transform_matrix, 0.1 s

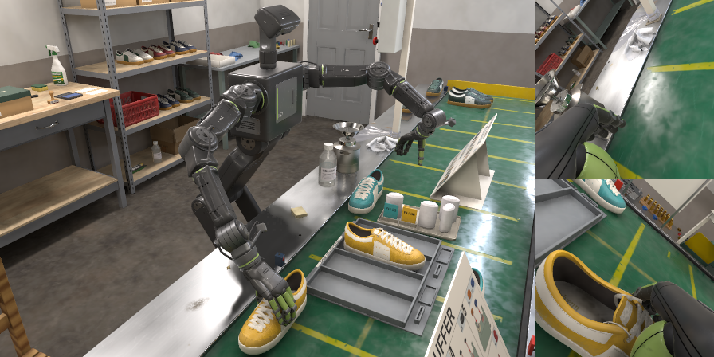R 426 -660 58, 1 0 -100, 100 -2 1, 75, tips 16 7 125, 21 97 125, 4 97 125, -13 96 122, -27 93 108. L 518 305 143, -3 -2 -100, 76 -65 -1, 94, tips 15 7 124, 21 -101 126, 4 -101 125, -13 -102 121, -28 -99 105. Base. Camera 865 -1404 837, -47 77 -43, 86 51 -1
right matrix: 0.017 1.000 0.011 0.426 1.000 -0.017 0.005 -0.660 0.005 0.011 -1.000 0.058; gripper: 0.075; thumb: 0.016 0.007 0.125; index: 0.021 0.097 0.125; middle: 0.004 0.097 0.125; ring: -0.013 0.096 0.122; little: -0.027 0.093 0.108
left matrix: 0.646 0.763 -0.026 0.518 0.763 -0.646 -0.020 0.305 -0.032 -0.007 -0.999 0.143; gripper: 0.094; thumb: 0.015 0.007 0.124; index: 0.021 -0.101 0.126; middle: 0.004 -0.101 0.125; ring: -0.013 -0.102 0.121; little: -0.028 -0.099 0.105
base: 0.000 0.000 0.000

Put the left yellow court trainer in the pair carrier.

right matrix: -0.087 0.996 0.015 0.435 0.996 0.087 0.000 -0.627 -0.001 0.015 -1.000 0.085; gripper: 0.060; thumb: 0.019 0.052 0.114; index: 0.021 0.072 0.126; middle: 0.004 0.082 0.124; ring: -0.013 0.090 0.122; little: -0.028 0.093 0.107
left matrix: 0.646 0.763 -0.025 0.517 0.763 -0.646 -0.021 0.305 -0.032 -0.006 -0.999 0.143; index: 0.020 -0.101 0.125; middle: 0.004 -0.102 0.125; ring: -0.013 -0.101 0.122
